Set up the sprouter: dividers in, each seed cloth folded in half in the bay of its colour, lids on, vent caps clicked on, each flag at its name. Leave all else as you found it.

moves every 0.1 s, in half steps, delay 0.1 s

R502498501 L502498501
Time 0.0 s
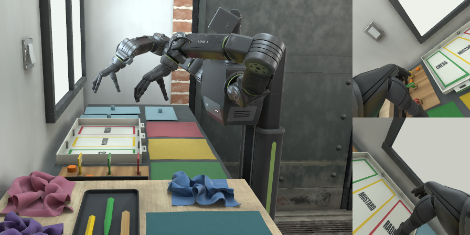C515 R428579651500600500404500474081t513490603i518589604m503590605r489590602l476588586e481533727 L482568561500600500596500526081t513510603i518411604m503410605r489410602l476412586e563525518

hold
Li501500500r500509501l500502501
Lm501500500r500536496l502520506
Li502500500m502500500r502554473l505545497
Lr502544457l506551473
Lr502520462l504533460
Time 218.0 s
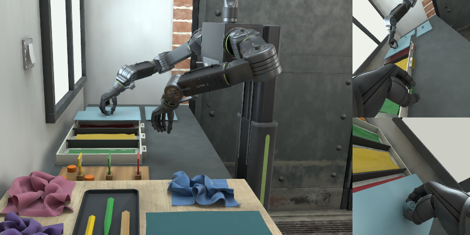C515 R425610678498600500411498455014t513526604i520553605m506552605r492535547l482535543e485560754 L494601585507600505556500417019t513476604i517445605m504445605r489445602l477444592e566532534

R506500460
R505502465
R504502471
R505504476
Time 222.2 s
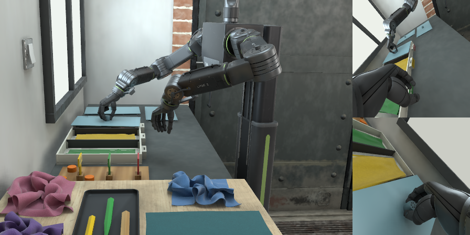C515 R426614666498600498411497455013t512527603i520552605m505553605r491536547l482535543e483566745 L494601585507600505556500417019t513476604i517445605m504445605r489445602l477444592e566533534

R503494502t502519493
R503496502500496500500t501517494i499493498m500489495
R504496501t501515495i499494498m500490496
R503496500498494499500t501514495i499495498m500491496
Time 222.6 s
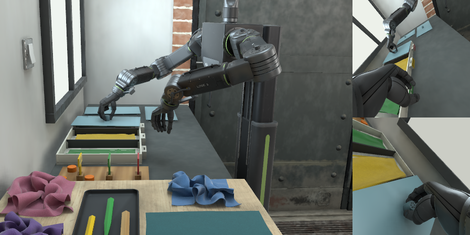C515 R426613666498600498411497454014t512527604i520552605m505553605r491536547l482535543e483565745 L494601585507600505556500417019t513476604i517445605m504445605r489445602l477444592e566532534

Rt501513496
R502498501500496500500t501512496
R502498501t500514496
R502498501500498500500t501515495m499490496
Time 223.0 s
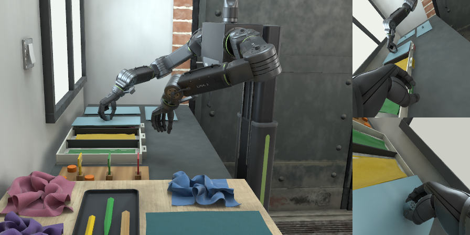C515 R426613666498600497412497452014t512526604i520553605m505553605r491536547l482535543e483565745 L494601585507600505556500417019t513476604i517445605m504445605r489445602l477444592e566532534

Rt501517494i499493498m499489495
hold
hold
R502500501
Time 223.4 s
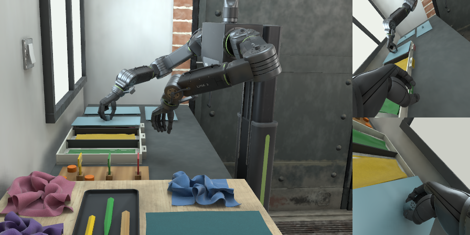C515 R426613666498600498413497451014t512527604i521552605m504552605r491536547l482535543e483565746 L494601585507600505556500417019t513476604i517445605m504445605r489445602l477444592e566532534

R502502501
R502504501
hold
R502504501
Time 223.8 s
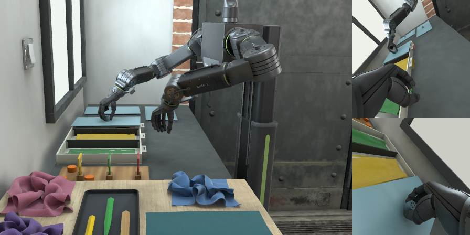C515 R426614666498600498413497451014t512527604i521552605m504552605r491536547l482535543e483565745 L494601585507600505556500417019t513476604i517445605m504445605r489445602l477444592e566532534

Rt500515495i498494498m501490496
R502504501
R502504501
R502506501
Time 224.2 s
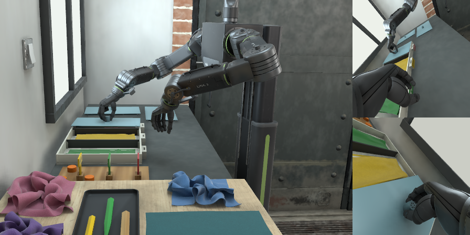C515 R426614666498600498413497451014t512526604i520553605m505553605r491536547l482535543e483565745 L494601585507600505556500417019t513476604i517445605m504445605r489445602l477444592e566532534

hold
R503506502
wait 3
R503502502
R502500504500498500500
hold
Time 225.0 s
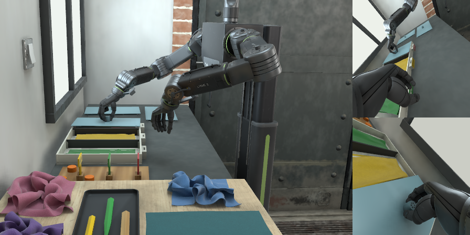C515 R426614666498600497413497451014t512526604i520552605m505553605r491536547l482535543e483565745 L495601585507600505556500417019t513476604i517445605m504445605r489445602l477444592e566532534

R502500504500496500500
R502500504500496500500
R502500504500496500500
hold
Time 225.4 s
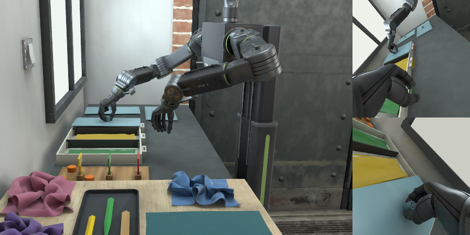C515 R426614666498600497414497450014t513526604i520553605m505553605r491536547l482535543e483565746 L494601585507600505556500417019t513476604i517445605m504445605r489445602l477444592e566532534

R500504503
hold
R502504501
R503502500
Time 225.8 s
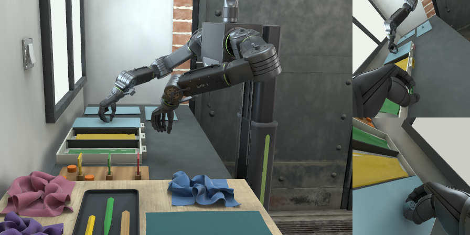C515 R426615667498600497414497449014t513526604i520553605m505553605r491536547l482535543e484565746 L494601585507600505556500417019t513476604i517445605m504445605r489445602l477444592e566532534

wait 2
Rt500508498i500497499m500495498
R502500501t501500500i500500501m500499500
R502498501t500499500i500501500m500501500
R502496501t500499500i500502500m500502500
Rt500498500i500502500m500502500
Rt500497500i500503500m500503500
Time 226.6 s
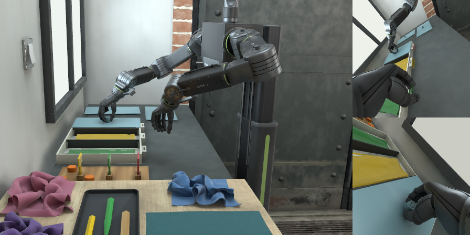C515 R426615667498600497414497449018t513524604i521555605m505555606r491536547l482535543e483565746 L494601585507600505556500417019t513476604i517445605m504445605r489445602l477444592e566532534

Rt500491500i500508500m500509500r500498502l500499503
Rt500490500i499510500m500510500r501497503
Rr500499505l500499505
Rr500500503
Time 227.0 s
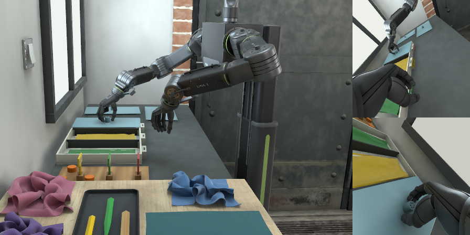C515 R426615667498600497414497449036t513516604i520563605m505564606r492534550l482534545e483565746 L494601585507600505556500417019t513476604i517445605m504445605r489445602l477444592e566532534

Rr500500502
R502494501r500500502l500500501
R502484501l500500501
R502472501r500500502
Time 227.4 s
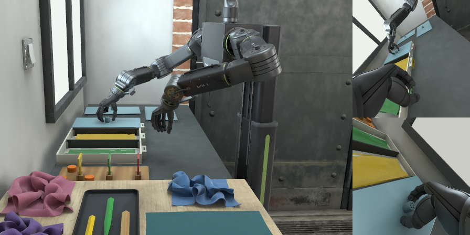C515 R426614667498600497414497449040t513513604i520565605m505566606r492534553l481534548e483565746 L494601585507600505556500417019t513476604i517445605m504445605r489445602l477444592e566532534

R502458501r500500502e488478506
R509454511l501500501e494476515
R521458529500504500500l501499501
R535470554501508498500
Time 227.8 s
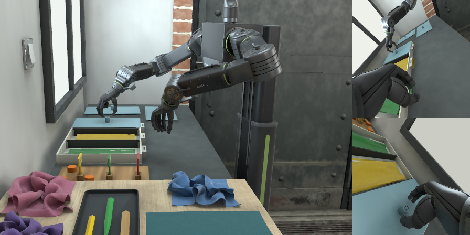C515 R427608667498600497414497449040t513513604i520566605m505566606r492534555l482534549e482562747 L494601585507600505556500417019t513476604i517445605m504445605r489445602l477444592e566532534

R549482576501512498500
R557492592501514498500
R562500600501514498500
R563502601502514497500
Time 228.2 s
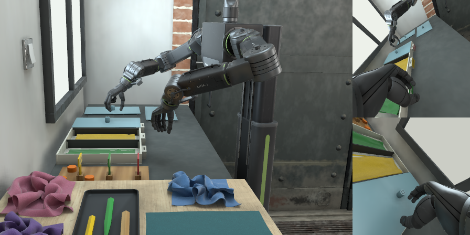C515 R434605680498600498411497455040t513513604i520566605m505566606r492534555l482533550e488558758 L494601585507600505556500417019t513476604i517445605m504445605r489445602l477444592e566532534

R564502599502514497500
R564500599502516497500
R566502601502516497500
R565504602502516497500
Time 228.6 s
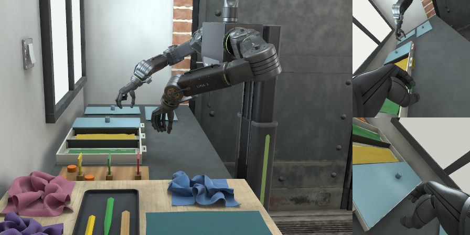C515 R445605696499600499407498463040t513513604i520566605m505566606r492534555l482533550e498550772 L494601585507600505556500417019t513476604i517445605m504445605r489445602l477444592e566532534

R566506601502514497500
R566508601501514498500
R567510599501514498500
R567512599501514498500
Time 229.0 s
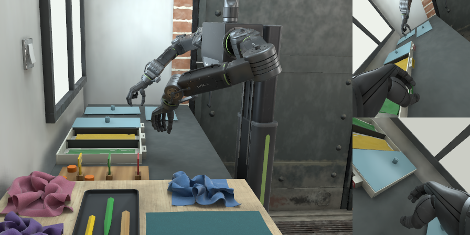C515 R455606713499600500404499471040t513513604i520566605m505566606r492534555l482533550e509536782 L494601585507600505556500417019t513476604i517445605m504445605r489445602l477444592e566532534

R568512597501512498500
R568514597501512498500
R568514597501512498500e544416507
R568514597498514499500e545430502
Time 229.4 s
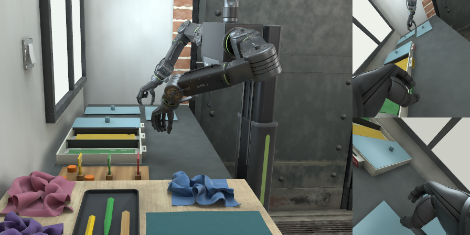C515 R466609730499600500402499478040t513513604i520566605m505566606r492534555l482533550e517518785 L494601585507600505556500417019t513476604i517445605m504445605r489445602l477444592e566532534

R568514597498514499500e546440501
R565516592500512500500e546456501
R559522586501510498500
R546528567501508498500
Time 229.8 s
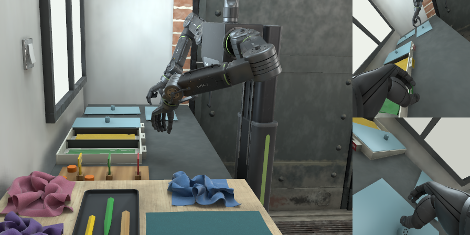C515 R477611746499600499401499486040t513513604i520566605m505566606r492534555l482533550e525507786 L494601585507600505556500417019t513476604i517445605m504445605r489445602l477444592e566532534

R532538545501506498500
R518542523
R509542509
R503536502
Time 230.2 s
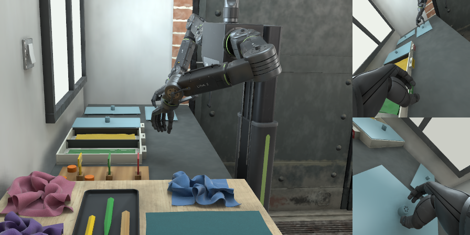C515 R482617753500600500401500489040t513513604i520566605m505566606r492534555l482533550e528508786 L494601585507600505556500417019t513476604i517445605m504445605r489445602l477444592e566533534

R503532500
R503522500
R503512500
hold
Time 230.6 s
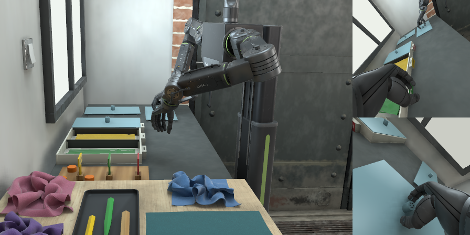C515 R482623753500600500401500489040t513513604i520566605m505566606r492534555l482533550e525513787 L494601585507600505556500417019t513476604i517445605m504445605r489445602l477444592e566533534

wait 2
Rt500503501i500497500m500496500
Rt500508501i500491500m500491500
Rt500512500i500488500m500487499
Rt500511500i500492500m500494500
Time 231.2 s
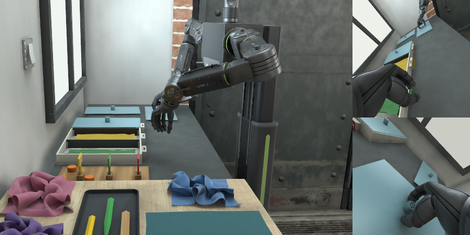C515 R482623753500600500401500489034t513516605i520562606m505562606r492534555l482533550e525514787 L494601585507600505556500417019t513476604i517445605m504445605r489445602l477444592e566533534

Rt500505500i500494500m500495500
Ri500499500m500499500
Rt501512496i499493498m500493497r500500499l500500499
Rt503524490i498487495m499488494r500500497l500500498
Rm499488494
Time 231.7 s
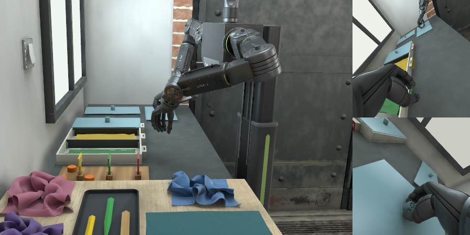C515 R482623753500600500401500489016t513525605i520554606m505554606r492534555l482533550e525514787 L494601585507600505556500417019t513476604i517445605m504445605r489445602l477444592e566533534

Rt502521492i498487496m500487495l501500498
Rt501519492r500500498l501501498
Rt501519493m500488496r500500498
Rt501517494i499490497m499490496r500500498l500500498
Rt501514496i499492498m499492497r500500498l500500498
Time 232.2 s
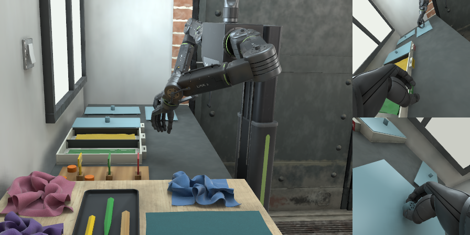C515 R482623753500600500401500489014t513526604i519552605m505553605r492534551l483534546e525514787 L494601585507600505556500417019t513476604i517445605m504445605r489445602l477444592e566533534

Rt500511497i499494498m500494498r500500498
R502496501t500507498i499496499m500496499r500501498l500500498
R502494501t500505499i500497499m500497499l500501499
R502488501t500504499
R503484500m500497499r500501500l500501501
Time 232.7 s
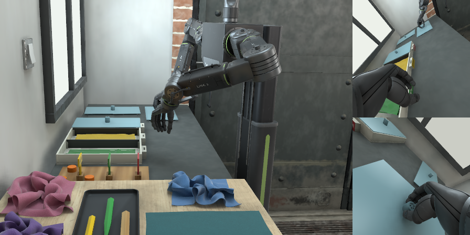C515 R482623753500600500401500489016t513525605i520552606m505553606r492534548l482534544e525514787 L494601585507600505556500417019t513476604i517445605m504445605r489445602l477444592e566533534

R501482498t500504499i500498499m500498499r500501501l500500501
R503484500r500500502l500499502
R502486501t500506498
Rt500508497i499497499m500496498
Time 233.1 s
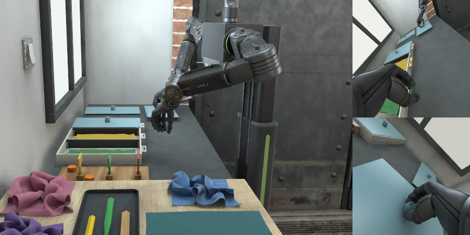C515 R482620753500600500401500489016t513524605i520552605m505553606r492535550l482534545e526512787 L494601585507600505556500417019t513476604i517445605m504445605r489445602l477444592e566533534

Rt501511497i499495499m500495498r500501499l500501499
Rt501514496i498493498m500493497r500501498
Rt502519494i498490497m500490496l501501498
Rt502518494i498491497r499501498l500501498
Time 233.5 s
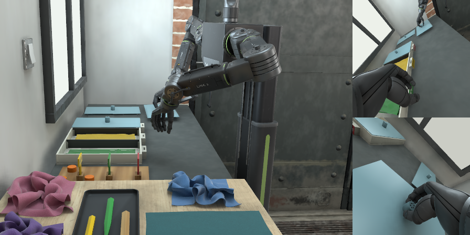C515 R482619753500600500401500489014t512526604i520552605m505553605r492536549l482535545e527511787 L494601585507600505556500417019t513476604i517445605m504445605r489445602l477444592e566533534

R501498498t502515495i499492497m499491496
R501494496t501514496i499493498m499492497
R497492493499498502500t501512496r500500499
R497488490i499494498m500493497
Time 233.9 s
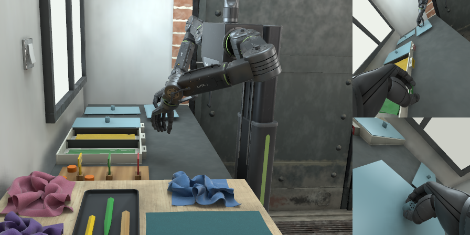C515 R482619753500600500401500489014t513526604i520552605m505553605r491536547l481535543e527511787 L494601585507600505556500417019t513476604i517445605m504445605r489445602l477444592e566533534

R495484487498496503500t501511497m500494497
R493480483499494504500t501510497i499495498
R489476480499494504500m500494498
R486476475499492504500t501512497
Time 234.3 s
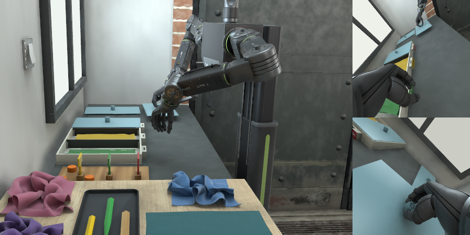C515 R481617751498600499401498486015t512525604i520552605m505553605r491536547l481535543e527510787 L494601585507600505556500417019t513476604i517445605m504445605r489445602l477444592e566533534

R484474471498490503500t502514496i499494498m500493497
R481476465499488502500
R476478461499486502500t502513496
R474480454499484502500t501512496
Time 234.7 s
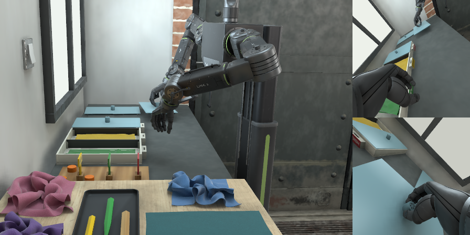C515 R477613746497600499402497481014t513525604i520552605m505553605r491536547l481535543e527509786 L494601585507600505556500417019t513476604i517445605m504445605r489445602l477444592e566533534

R470482449499482502500
R468482445499480502500
R466482444500480500500
R466480441500480500500t501514496
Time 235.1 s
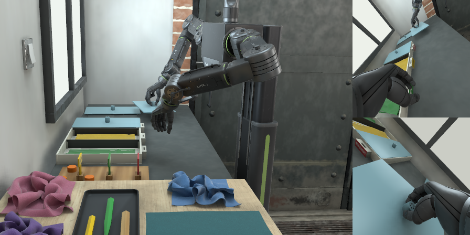C515 R472610737497600498405496470014t513525604i520552605m505552605r491536547l481535543e523510786 L494601585507600505556500417019t513476604i517445605m504445605r489445602l477444592e566533534

R466480441500480500500
R466482441499480502500
R466482441499478502500
R464482440499478502500
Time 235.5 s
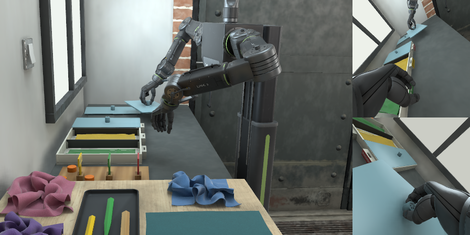C515 R466607728497600498409497459014t513525604i520552605m505552605r491536547l481535543e519514785 L494601585507600505556500417019t513476604i517445605m504445605r489445602l477444592e566533534

R464484440499478502500
R465486439500478500500
R468486438499476502500
R469488436499474502500
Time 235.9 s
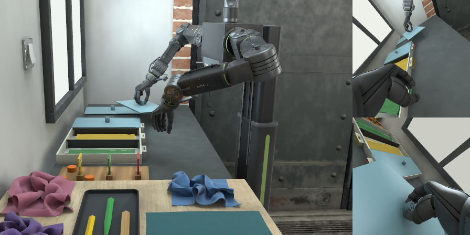C515 R460605717498600498415497448014t513525604i520552605m505552605r491536547l481535543e515521785 L494601585507600505556500417019t513476604i517445605m504445605r489445602l477444592e566533534

R470488435499474502500
R473492434500474500500
R475492435500474500500
R476496434499472502500
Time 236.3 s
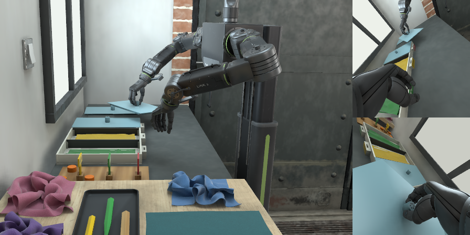C515 R454604706498600497424497436014t513525604i520552605m505552605r491536547l481535543e511533783 L494601585507600505556500417019t513476604i517445605m504445605r489445602l477444592e566533534

R477496435499472502500
R477498435499472502500
R479496436500474500500t501513496
R477496435500474500500
